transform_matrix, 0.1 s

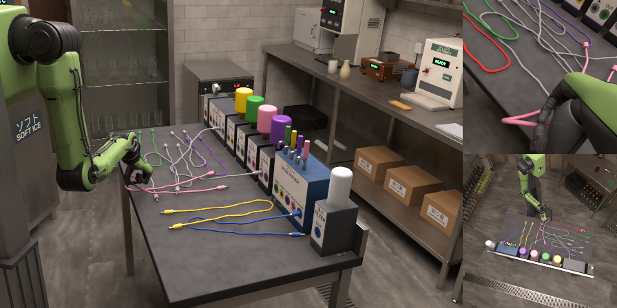R 399 -198 41, -7 29 -96, 81 -55 -23, 0, tips 17 37 107, 19 52 107, 7 44 67, -10 42 60. Base. Camera -915 -827 845, 89 19 -42, 22 -97 4
matrix: 0.588 0.806 -0.073 0.399 0.786 -0.548 0.286 -0.198 0.191 -0.225 -0.956 0.041; gripper: 0.000; thumb: 0.017 0.037 0.107; index: 0.019 0.052 0.107; middle: 0.007 0.044 0.067; ring: -0.010 0.042 0.060
base: 0.000 0.000 0.000

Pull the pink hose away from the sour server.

matrix: 0.589 0.805 -0.074 0.399 0.785 -0.548 0.289 -0.198 0.192 -0.228 -0.955 0.041; thumb: 0.018 0.041 0.105; index: 0.020 0.048 0.106
